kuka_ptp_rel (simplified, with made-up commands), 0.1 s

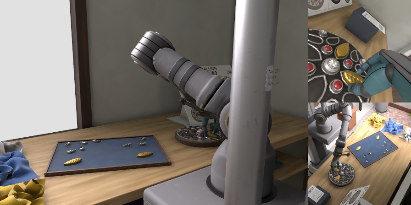R joints -31 58 -70 114 40 26 49, 417 -277 37, 14 -4 -99, -14 -99 2, 12, tips 12 23 105, 13 58 105, 5 37 58. Torso joints 505. Base. Camera -282 471 373, 80 -56 -21, -57 -82 0

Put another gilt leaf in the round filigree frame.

GRIP(10.6)
SET_thumb({thumb_x 0.0, thumb_y -3.0, thumb_z 0.0})
SET_index({index_x 0.0, index_y 1.0, index_z 0.0})
